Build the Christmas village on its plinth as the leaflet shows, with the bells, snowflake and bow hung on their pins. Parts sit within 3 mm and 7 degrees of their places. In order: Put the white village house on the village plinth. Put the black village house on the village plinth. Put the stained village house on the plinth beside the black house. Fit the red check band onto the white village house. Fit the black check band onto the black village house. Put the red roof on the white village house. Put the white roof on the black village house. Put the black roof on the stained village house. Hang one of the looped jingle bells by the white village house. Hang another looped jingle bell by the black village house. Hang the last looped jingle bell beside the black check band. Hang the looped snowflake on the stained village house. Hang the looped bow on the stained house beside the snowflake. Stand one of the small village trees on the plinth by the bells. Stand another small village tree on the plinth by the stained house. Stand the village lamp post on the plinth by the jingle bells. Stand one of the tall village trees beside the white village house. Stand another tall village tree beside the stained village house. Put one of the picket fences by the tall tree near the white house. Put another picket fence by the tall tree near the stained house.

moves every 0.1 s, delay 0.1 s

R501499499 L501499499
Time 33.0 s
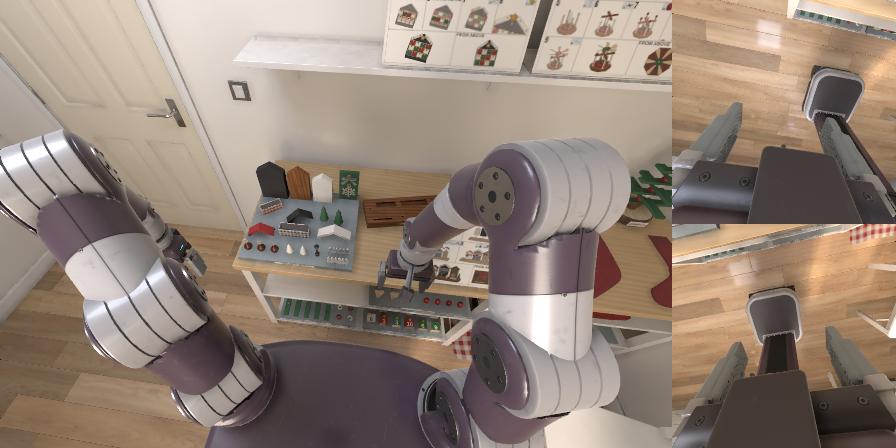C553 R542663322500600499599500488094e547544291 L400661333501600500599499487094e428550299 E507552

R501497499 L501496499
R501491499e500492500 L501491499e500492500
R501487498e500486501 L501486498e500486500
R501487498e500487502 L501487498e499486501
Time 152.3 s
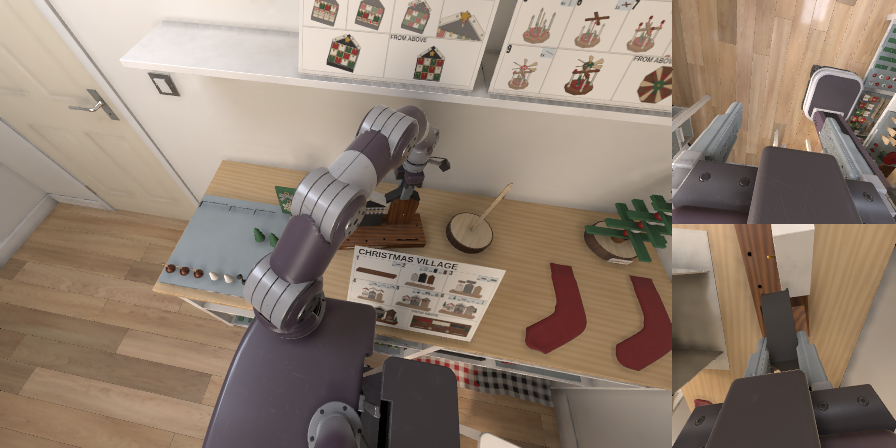C559 R557680386499600499493501600031e522580340 L393658136500600501517499599094e427547162 E420559

R513525510501502499500
R505515504
R501505501
hold
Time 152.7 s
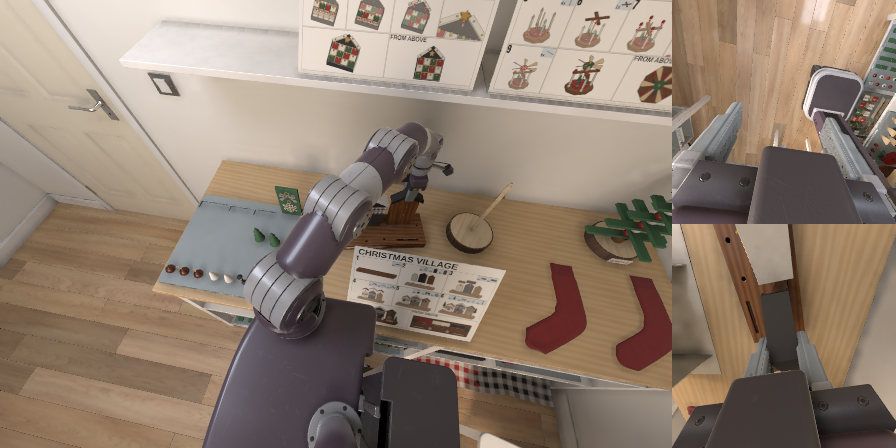C559 R562688390499600499496501600031e526594343 L393658136500600501517499599094e427547161 E420559

hold
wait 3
R499499500
hold
hold
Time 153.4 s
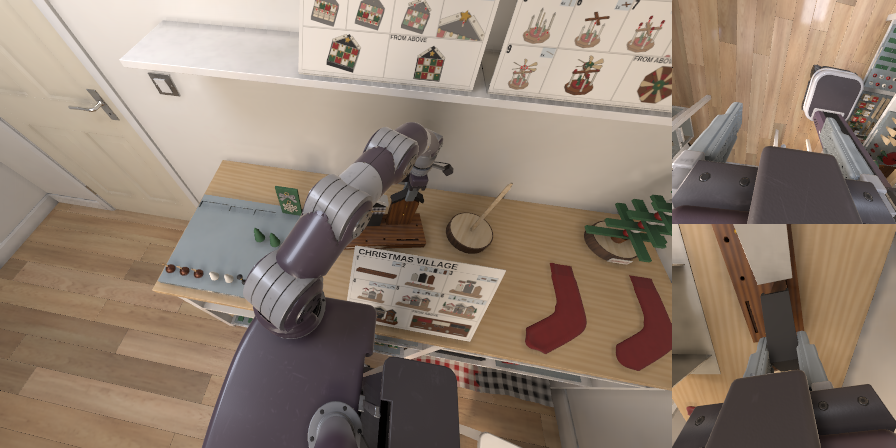C559 R562688390500600500496500600031e526594344 L393658136500600501517499599094e427547162 E420559

hold
R499500499
R498502500501501499500
R498503500
R498504500
R499504500
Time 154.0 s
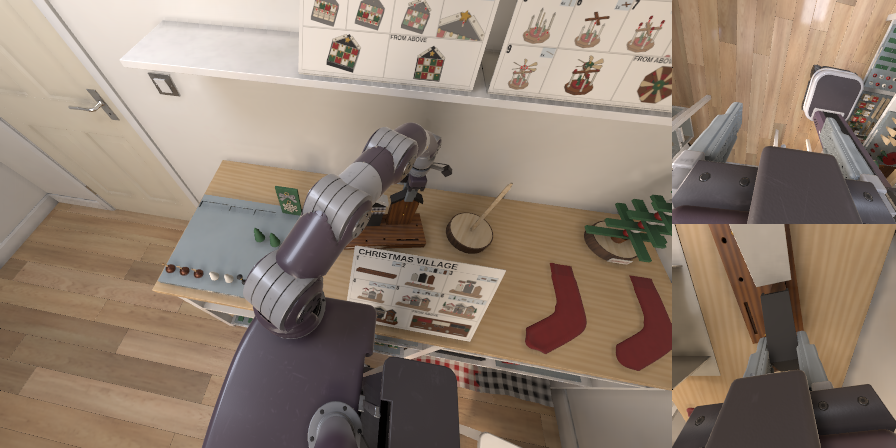C559 R562689390500600500497500600031e526594344 L393658136500600501517499599094e427547162 E420559

R499504500
R499504500
R499504499
R500504499
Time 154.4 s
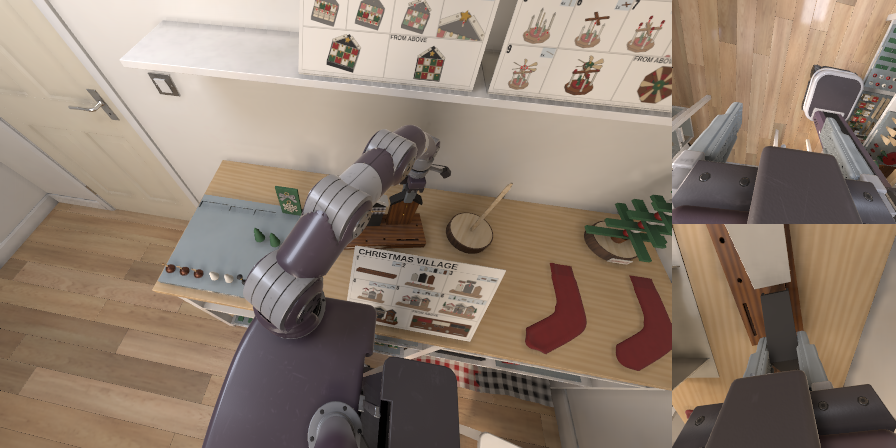C559 R562692390500600500497500600031e526596344 L393658136500600501517499599094e427547162 E420559

R500504499
R499503499
hold
hold
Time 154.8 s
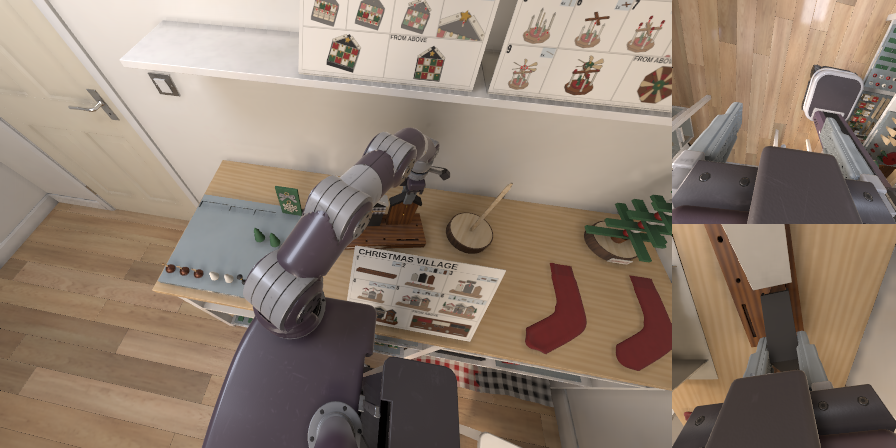C559 R562693390500600500497500600031e526597344 L393659136500600501517499599094e427547162 E420559

R499500500500500500510
R499499500500500500508
hold
R500499499
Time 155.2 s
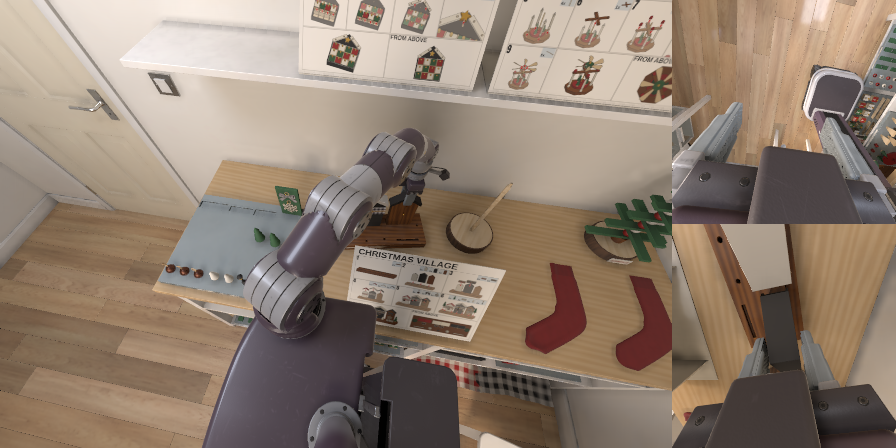C559 R562694390500600500497500600039e526598344 L393659136500600501517499599094e427547162 E420559

hold
hold
hold
R499490500
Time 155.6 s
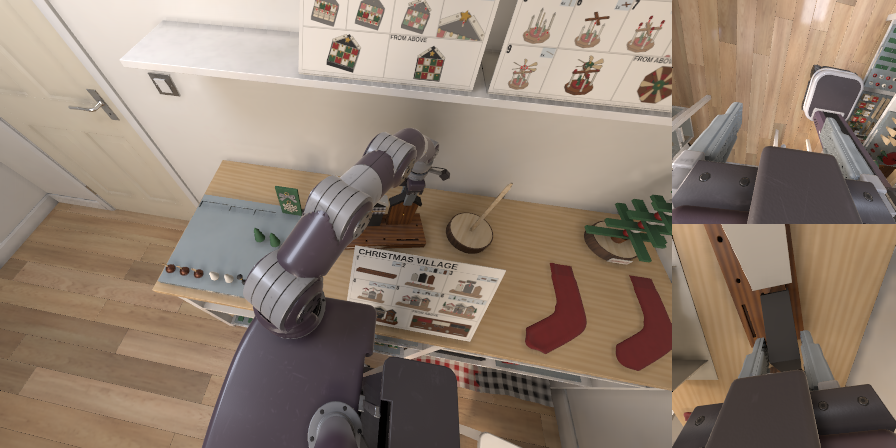C559 R562694390500600500497500600039e526598344 L393659136500600501517499599094e427547162 E420559

R499481500
R499476499
R497476498
R489479496500501500500
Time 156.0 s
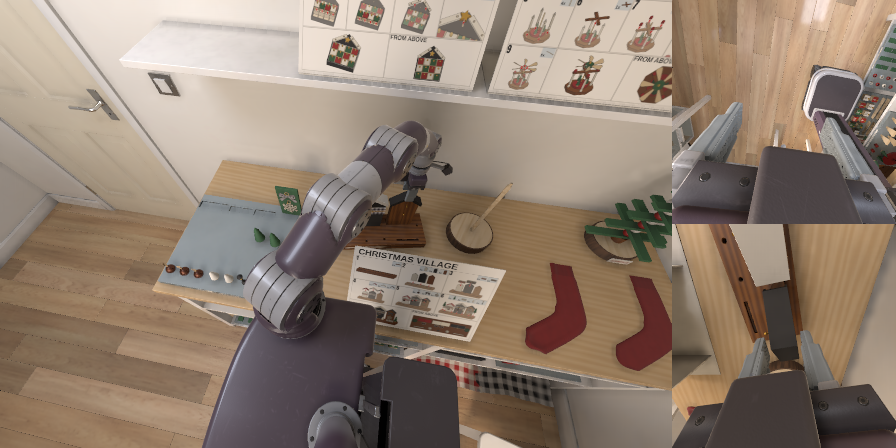C559 R562687390501600501497499600039e526593343 L393659136500600501517499599094e427547162 E420559

R478485494499503501500
R466488491499506502500
R456490487499508503491
R449489485499509503500
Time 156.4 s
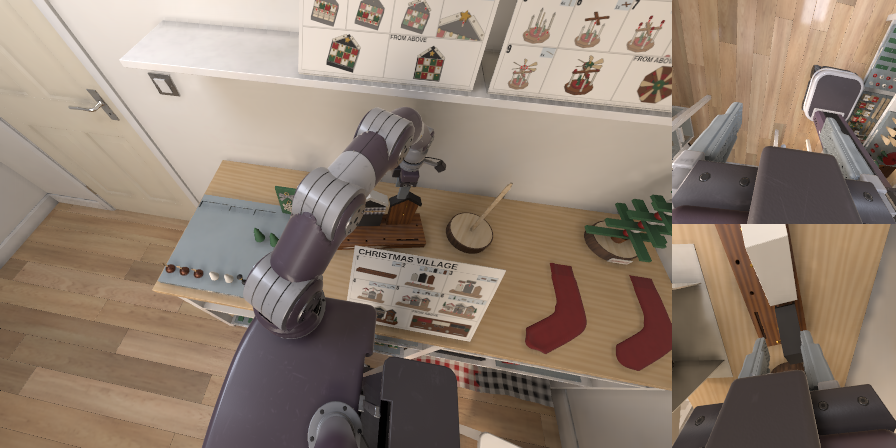C559 R551681388499600500503500600034e521583342 L393658136500600501517499599094e427547162 E420559

R446489484499509503500
R446488485499509503500
R446489485499509504500
R446489485498509504500
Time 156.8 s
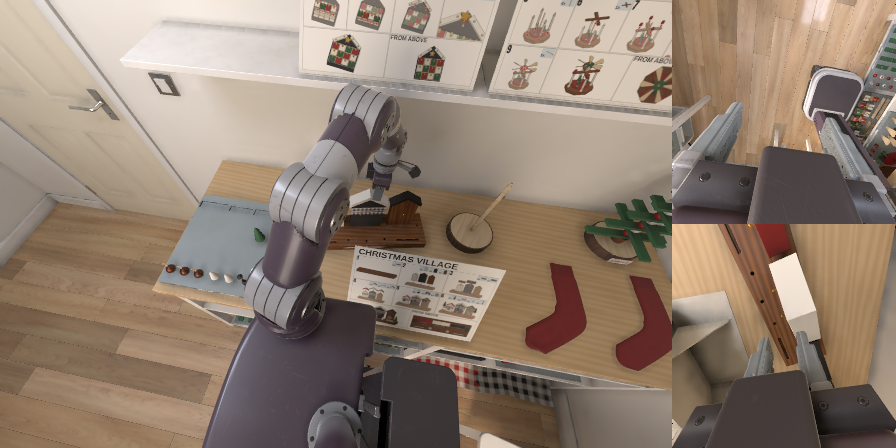C559 R530676382496600500516501599030e511570339 L393659136500600501517499599094e428547162 E420559

R446489485499509504500
R446489485499509504500
R446489485499509504500
R446489485499509503500
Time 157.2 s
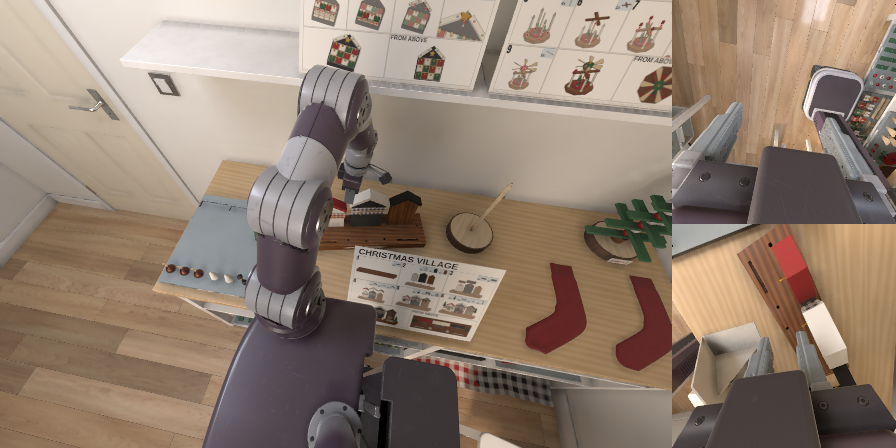C559 R508672375492600500528503596030e500561335 L393659136500600501517499599094e428547162 E420559

R446489485499509503500
R446489486500510504500
R447489486500509504500
R447489485500509504500
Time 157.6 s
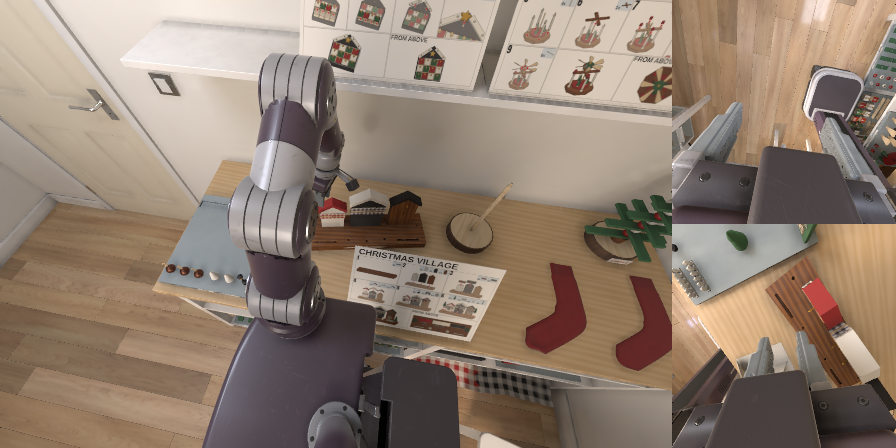C559 R487667369489599501541504591030e488554330 L393659136500600501517499599094e428547162 E420559

R447489485499509504500
R446489485499509504500
R447489486500509503500
R449489486500509503500
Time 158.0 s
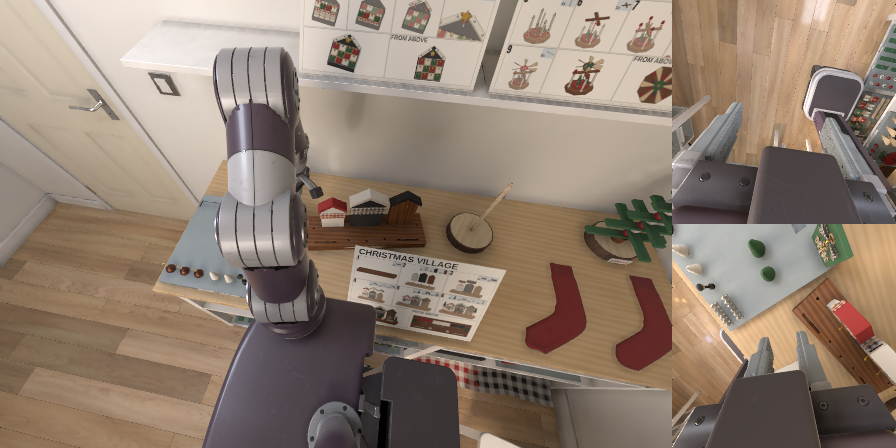C559 R465663363486599502552506585030e478548324 L393659136500600501517499599094e428547162 E420559

R452489488500508503500
R461491490500507503500
R471494492500505503500
R484496496
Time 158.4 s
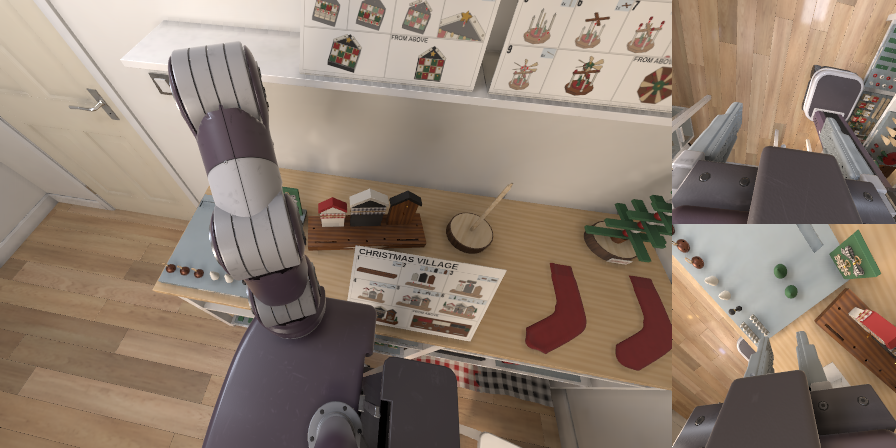C559 R447659358484599505561506579030e469545318 L393659136500600501517499599094e428547162 E420559

hold
hold
hold
hold
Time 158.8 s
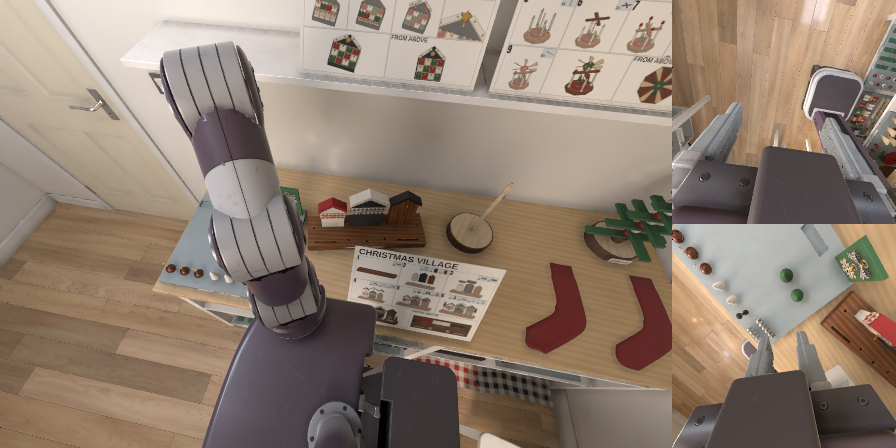C559 R444659357483598505562507578030e468545317 L393659136500600501517499599094e428547162 E420559

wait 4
R501501500 L501501500
R501506500e500506501 L501506500e500507500
R501513500e500514501 L500513500e500514500
R501520500e500520501 L500520500e500520500
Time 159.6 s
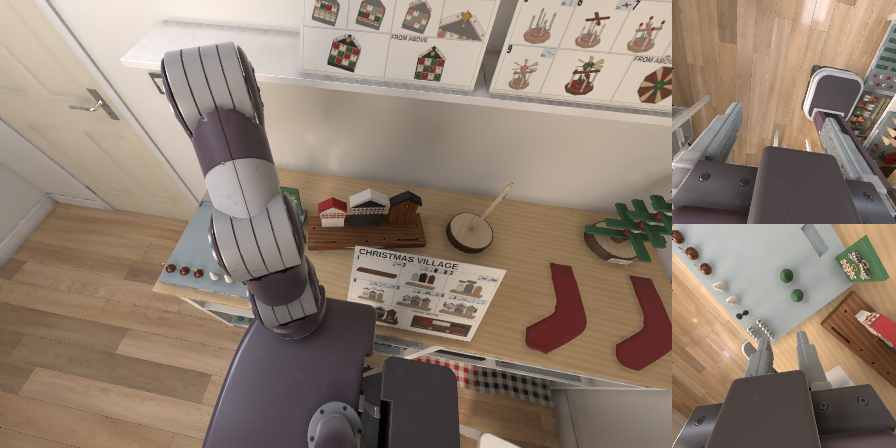C559 R444659358483598505562507578030e468545318 L393659136500600501517499599094e428548162 E420559

R500525500e499524503 L500525500e498523498
R500526500e499524503 L501525500e498523498
R501522500e500522501 L501522500e499522499
R501520500e500520500 L501520500e500521500
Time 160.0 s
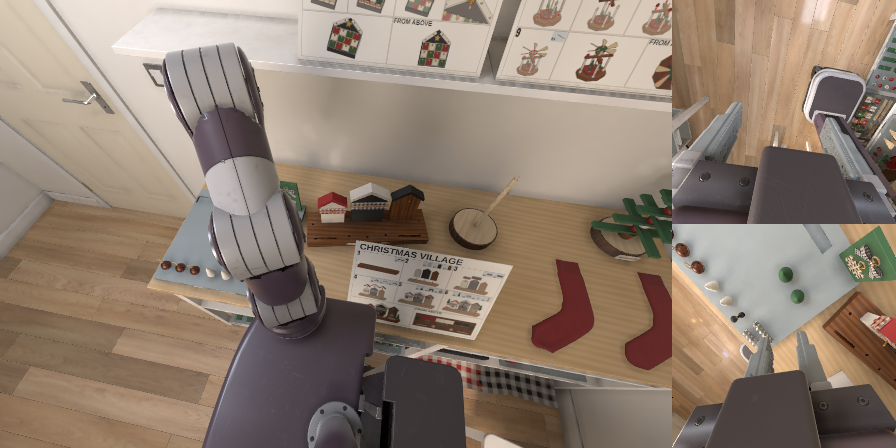C559 R444661358483598504562507578030e467546319 L393661136500600501517499599094e427548161 E420559

R501520500e500520500 L501520500e500521500
R501519500e500520499 L501518500e501520501
R501520500e500521499 L500520500e500521500
R500520500e500520499 L500520500e500521500
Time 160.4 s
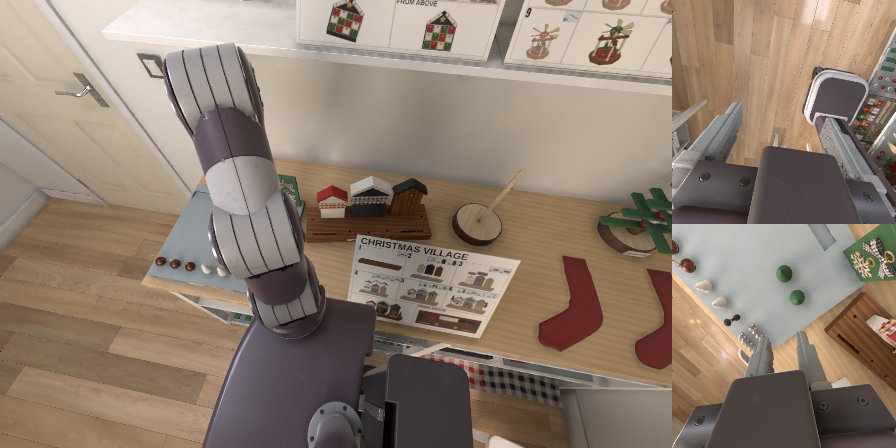C559 R445661358483598505562507578030e467546319 L393661136500600501517499599094e427548161 E420559

R500520500e500520500 L501520500e500521500
R501519500e500520500 L501519500e501520500
R501519500e500520499 L501519500e500520500
R501516500e501518497 L500516500e501519501
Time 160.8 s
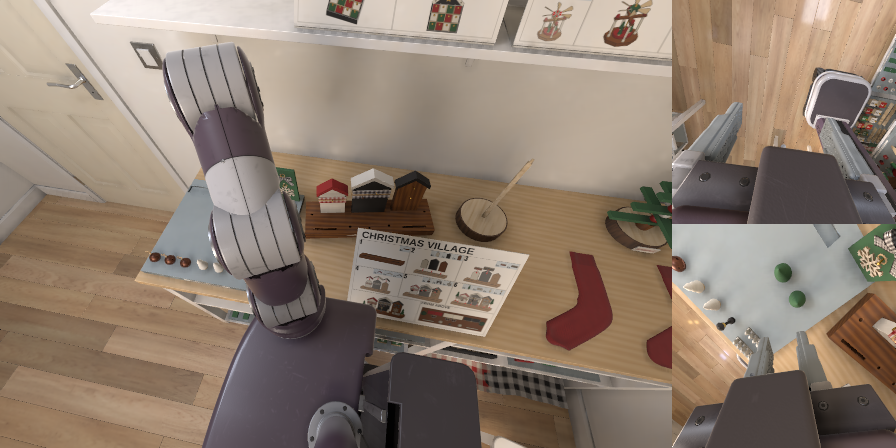C559 R445661358483598505562507578030e468546319 L393661136500600501517499599094e427548161 E420559

R500510500e501514496 L500510500e503514502
hold
hold
R501500500 L501500499
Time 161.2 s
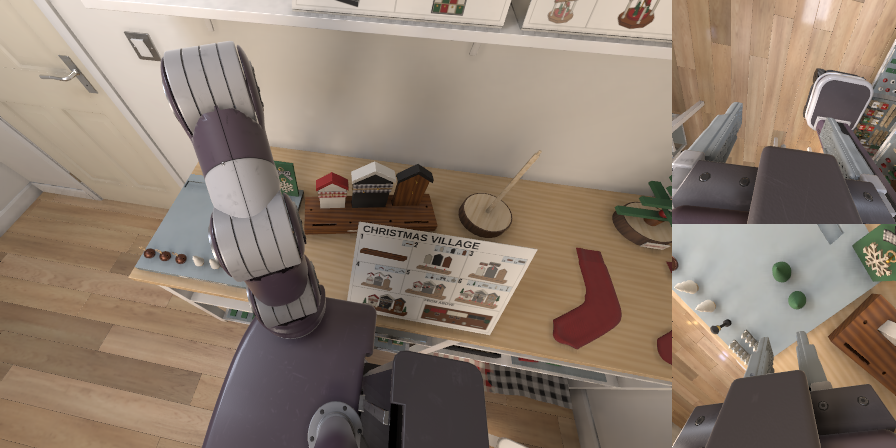C559 R445659358483598505562507578030e468545317 L393659136500600501517499599094e428547162 E420559

hold
hold
R486499499500504501500
R470499498500508502500
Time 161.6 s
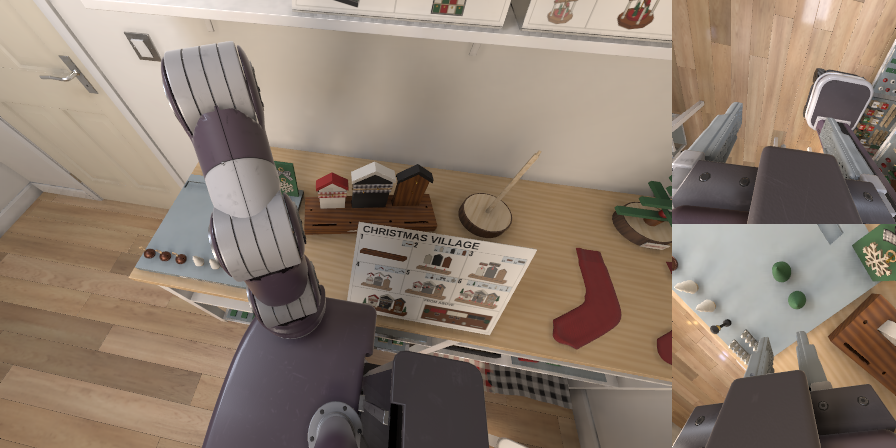C559 R445659358483598505562507578030e468545317 L393659136500600501517499599094e428548162 E420559

R456498496501511502500
R449498496501513503500
R445497496500514503500
R444497496500515503500
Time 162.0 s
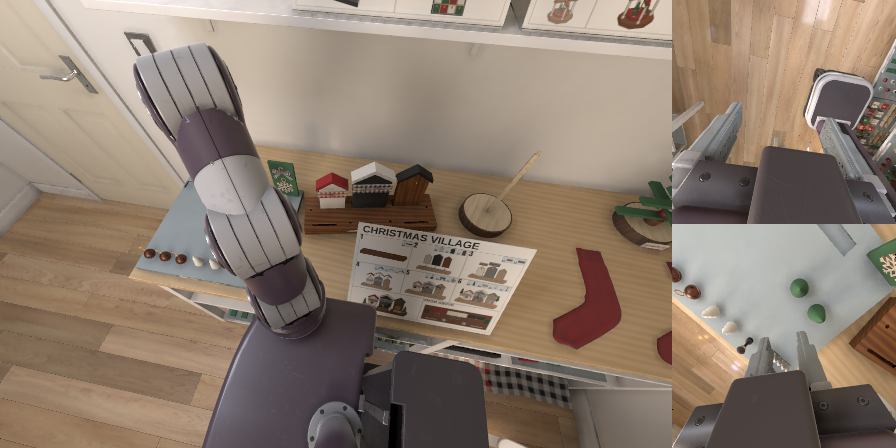C559 R429659356482598508573508568030e460545317 L393659136500600501517499599094e428548162 E420559

R444497496500515502500
R444498495501514502500
R444500494501515502500
R445504492501516503500
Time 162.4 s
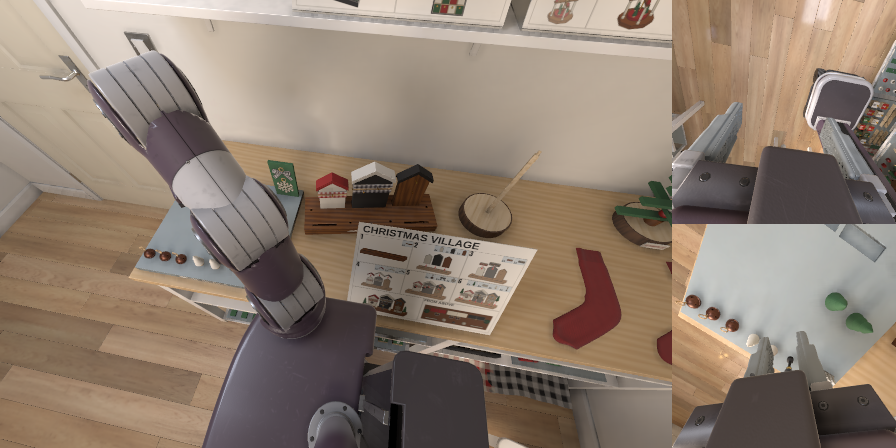C559 R403658354483598513586508550030e444549315 L393659136500600501517499599094e428548162 E420559

R447509489502516504500
R449514486503517505500
R452519483504517506500
R456523482506517506500
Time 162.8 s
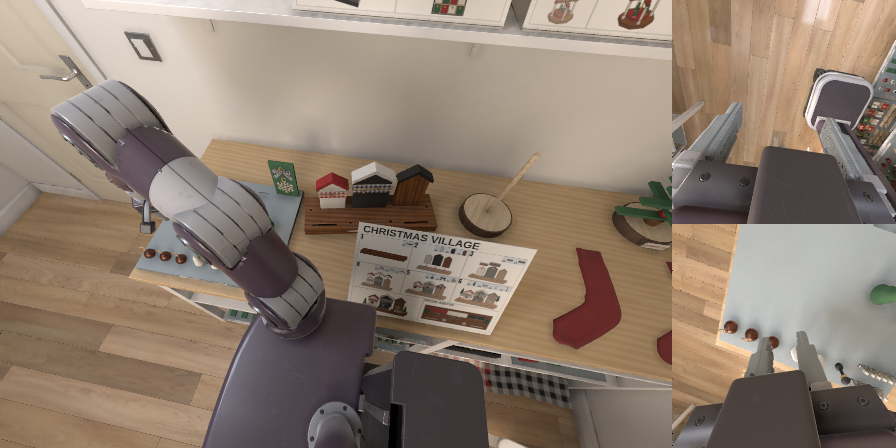C559 R381663350483596521596511528030e431558312 L393659136500600501517499599094e428548162 E420559

R460526481507517506500
R463527481508517507500
R464528481509517507500
R465527481510516506500
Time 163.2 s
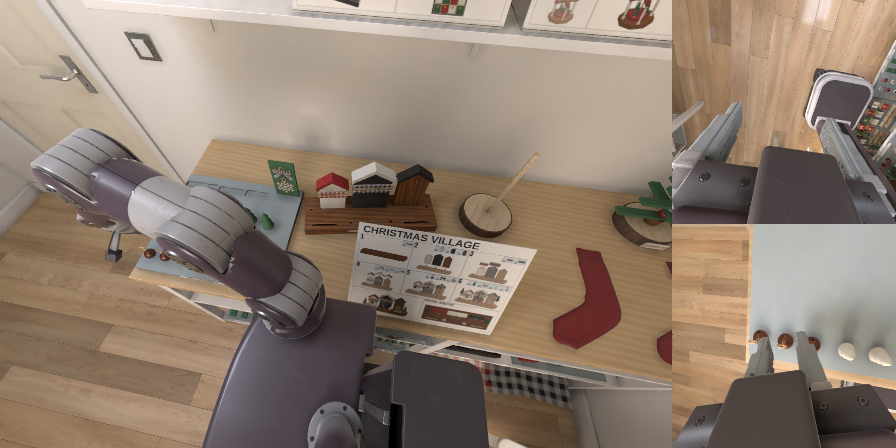C559 R367673343483593533599515508030e421568306 L393659136500600501517499599094e428548162 E420559

R468525482510515505500
R471522484510513504500
R477518487508511504500
R483513490506508503500
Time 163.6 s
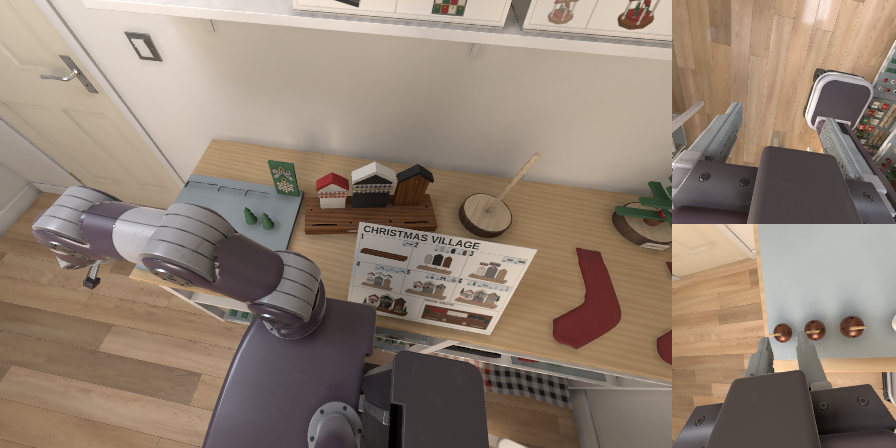C559 R353684335487587548597521489030e411585297 L393659136500600501517499599094e429548162 E420559

R491507495504504502500
hold
hold
hold
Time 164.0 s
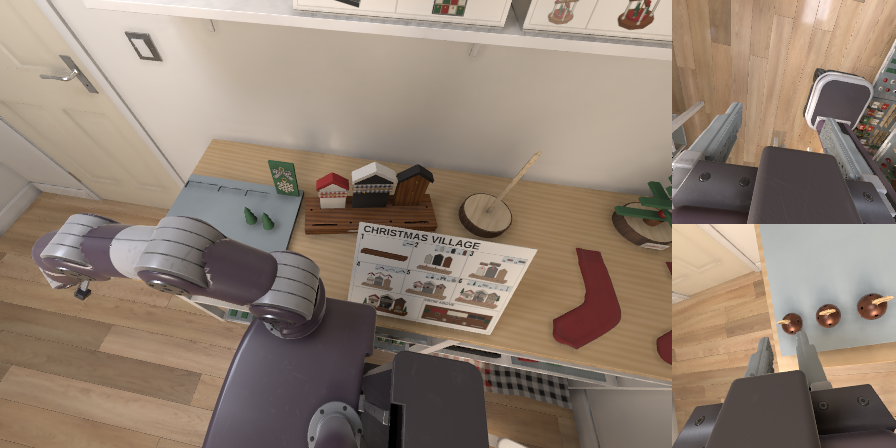C559 R349688333489583554596524483030e408594294 L393659136500600501517499599094e429548162 E420559

L501499501
R501500501
R501504505
R502509510499500499500
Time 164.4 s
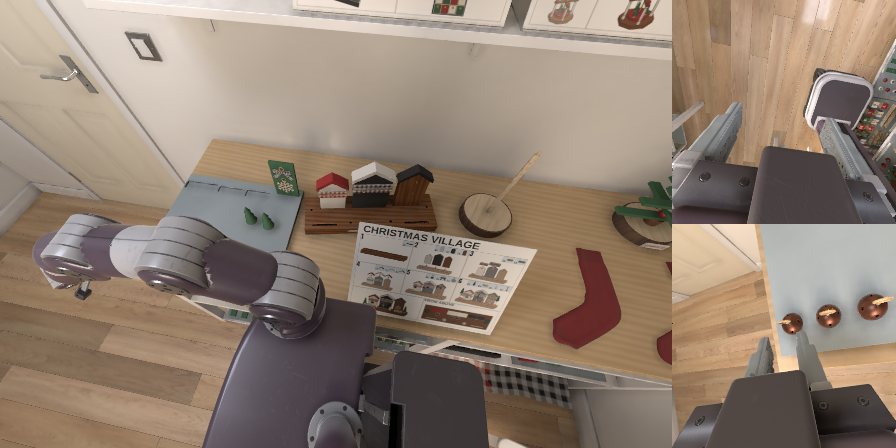C559 R349688333488583554596524483030e407593294 L393659136500600501517499599094e429548162 E420559

R502511511
R501510510
R500508508
R501508506
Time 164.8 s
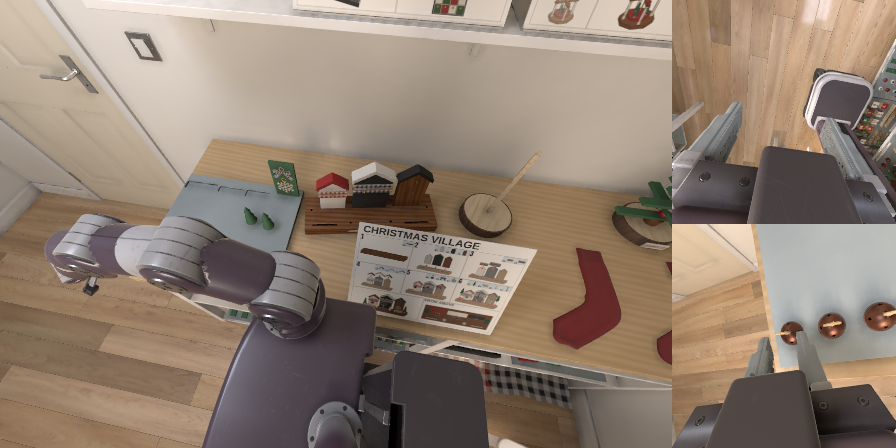C559 R349692337489584554596523483030e407597296 L393659136500600501517499599094e429547162 E420559

R500504504
hold
R501499501
R502499500500500500485
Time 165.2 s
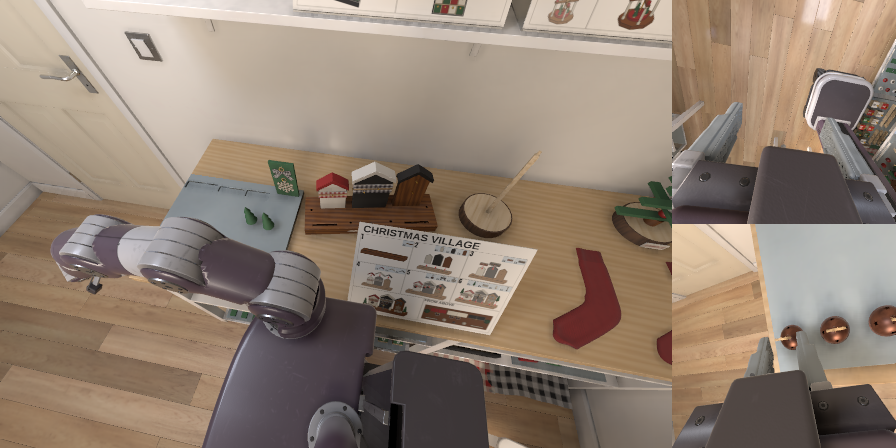C559 R349694338489584554596523483030e406600297 L393659136500600501517499599094e429547162 E420559

hold
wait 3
R501500501500500500497
hold
hold
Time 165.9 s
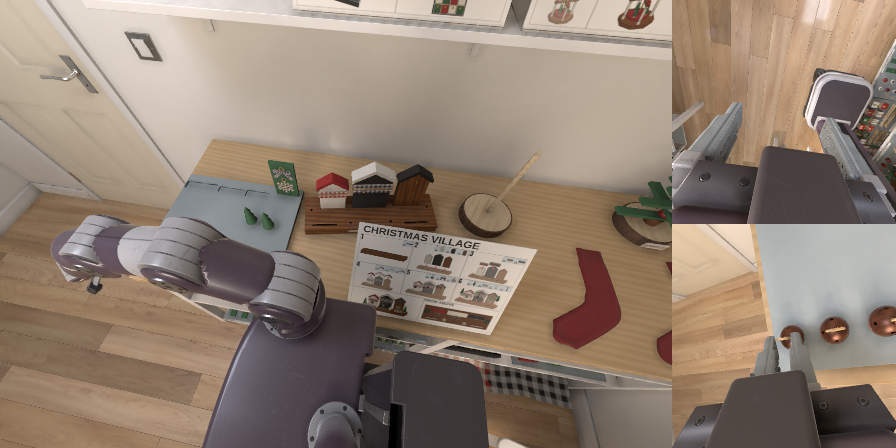C559 R349694338489584554596523483017e406600297 L393659136500600501517499599094e429547162 E420559

hold
hold
hold
R502499501
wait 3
R502491500
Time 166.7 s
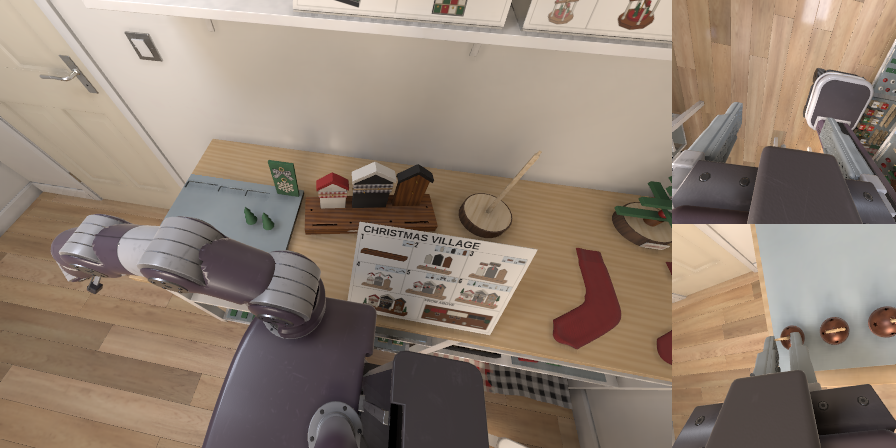C559 R349694338489584554596523483017e407600297 L393659136500600501517499599094e429548162 E420559

R502480499499499500500
R503468500498498500500
R504463501498498500500
R504464501497498500500
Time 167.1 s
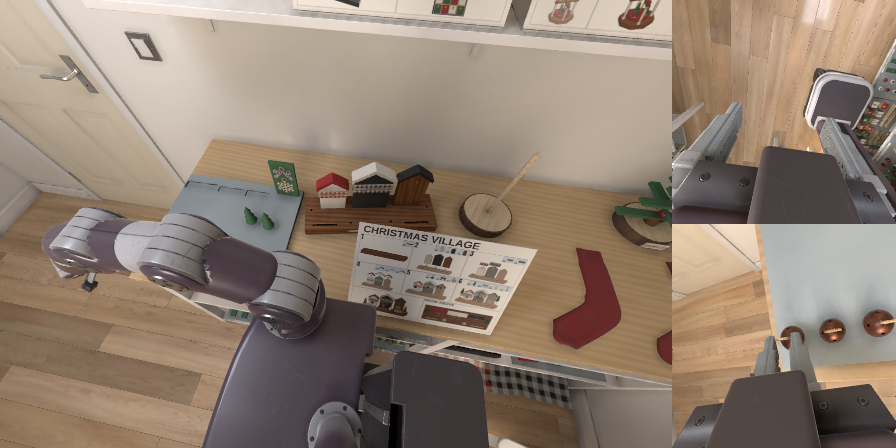C559 R349687338488584553596523484017e408593297 L393659136500600501517499599094e429547162 E420559

R503471501
R502482501
R501493501499500500500
hold
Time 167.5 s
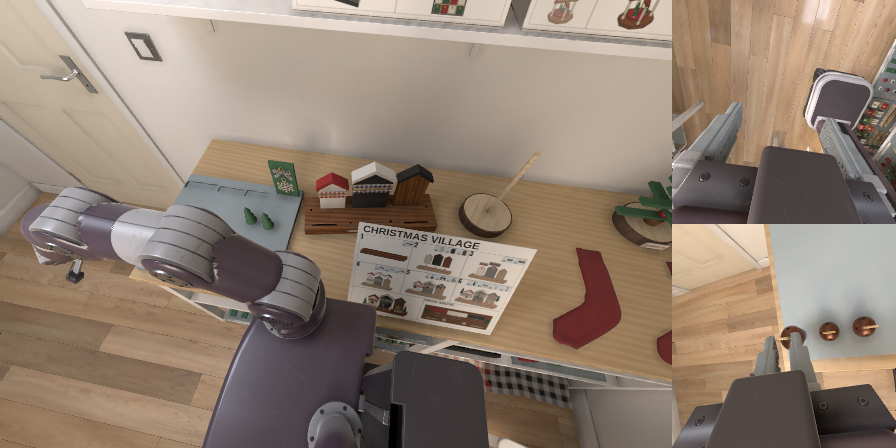C559 R350676338487586550596523486017e411583298 L393659136500600501517499599094e428548162 E420559

hold
hold
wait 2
R500498500
hold
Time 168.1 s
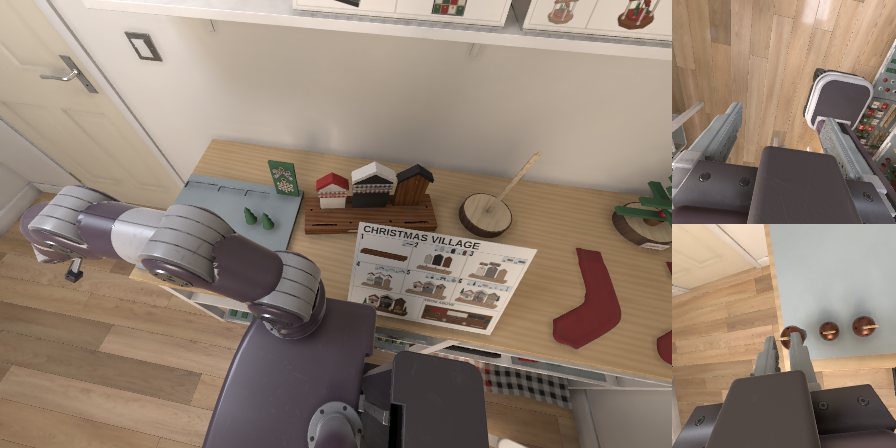C559 R350675339487586550596523486017e411583298 L393659136500600501517499599094e429548162 E420559

R501499500
hold
hold
B497503500
B487511500
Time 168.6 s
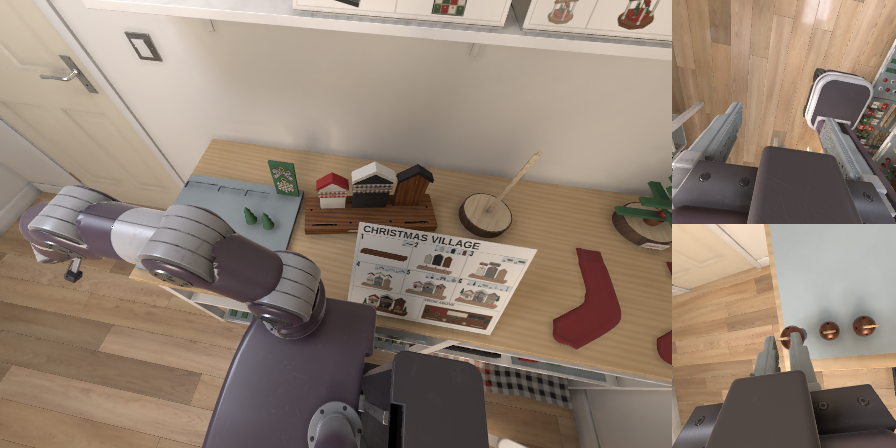C559 R350675338487586550596523486017e411583298 L393659136500600501517499599094e429548162 E420559

B475521499
B466529498
B462532498
B465529499
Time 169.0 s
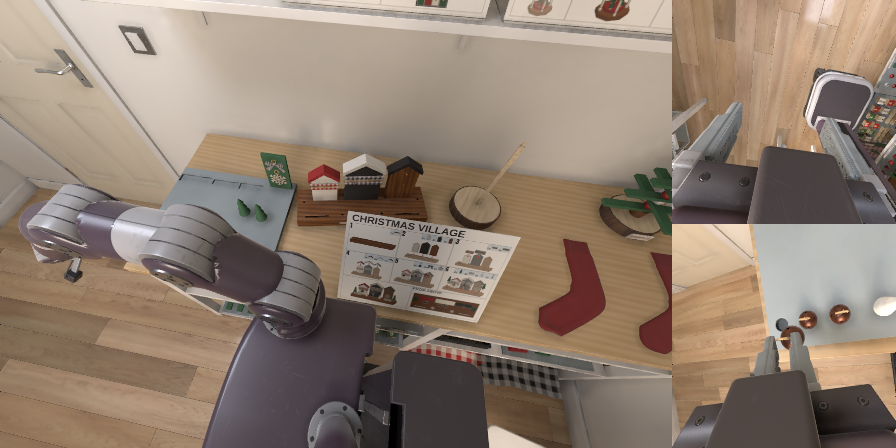C559 R351675338487586550596523486017e410582299 L394659135500600501517499599094e428547163 E420559

B475521499
hold
hold
hold
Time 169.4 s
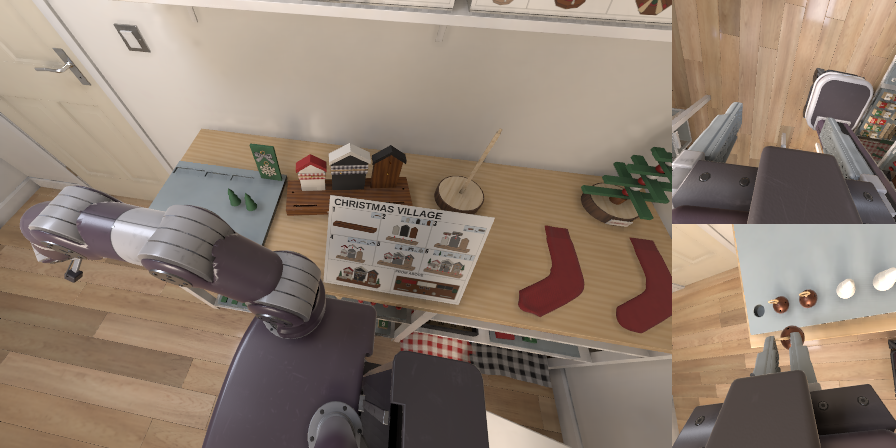C559 R349674340487586550596523486017e410583300 L392659137500600501517499599094e427547164 E420559

hold
hold
hold
hold
